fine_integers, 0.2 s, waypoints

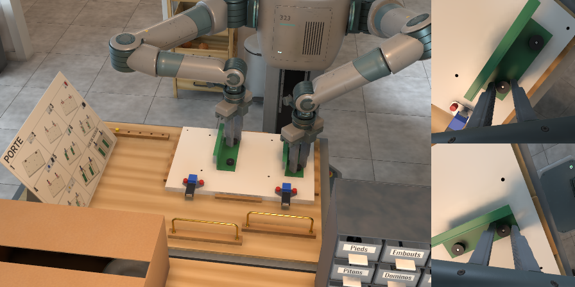R 427 -194 852, 0 0 -100, -84 55 0, 30. L 527 17 851, 0 0 -100, -69 73 0, 30. Base. Camera 1725 -68 1935, -76 -11 -65, -13 99 -1
42675,-19397,85161,-14962,27582,49,3006,52684,1651,85148,-11608,29176,32,2958,0,0,0

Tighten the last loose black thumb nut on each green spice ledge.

42713,-19356,85177,-10915,29438,5,6,52662,1692,85181,-7373,30529,30,0,30,-52,-2
